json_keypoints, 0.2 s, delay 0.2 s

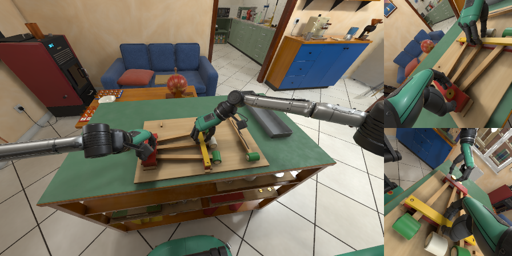R 491 -114 56, 0 5 -100, -1 100 5, 18, tips 14 30 124, 23 63 125, 6 63 125, -10 43 56, -22 42 51. L 448 107 72, 3 -1 -100, -93 38 -3, 37, tips 15 -21 124, 24 -73 125, 6 -73 125, -10 -40 66, -22 -39 60. Base. Head -8 37. Camera 146 -12 486, 70 -11 -71, -14 -99 2
{"right": {"points": [490.8, -120.0, 175.4, 491.1, -132.6, 54.6, 490.8, -94.7, 56.6], "thumb": [14.5, 30.3, 124.1], "index": [22.9, 62.9, 124.6], "middle": [6.0, 63.5, 125.1], "ring": [-10.1, 43.4, 55.7], "little": [-22.1, 42.2, 50.7]}, "left": {"points": [444.4, 108.8, 192.2, 421.4, 117.8, 71.4, 473.8, 96.3, 73.1], "thumb": [15.1, -21.0, 124.4], "index": [24.1, -72.7, 125.3], "middle": [5.8, -72.6, 125.1], "ring": [-10.2, -40.0, 66.0], "little": [-21.6, -39.1, 59.6]}, "base": [0.0, 0.0, 0.000], "head": [-0.142, 0.646]}

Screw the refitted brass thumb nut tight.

{"right": {"points": [491.2, -120.7, 173.9, 491.4, -125.5, 53.4, 491.2, -102.3, 54.7], "thumb": [13.5, 39.3, 122.1], "index": [22.8, 57.9, 123.6], "middle": [5.9, 60.5, 124.1], "ring": [-10.2, 43.7, 55.6], "little": [-21.4, 41.3, 51.5]}, "left": {"points": [447.3, 102.4, 191.8, 426.7, 90.4, 70.9, 474.6, 120.5, 72.9], "thumb": [15.0, -20.5, 124.4], "index": [24.1, -72.7, 125.2], "middle": [5.8, -72.7, 125.1], "ring": [-10.3, -40.2, 65.5], "little": [-21.4, -39.4, 59.8]}, "base": [-0.2, 0.1, 0.000]}
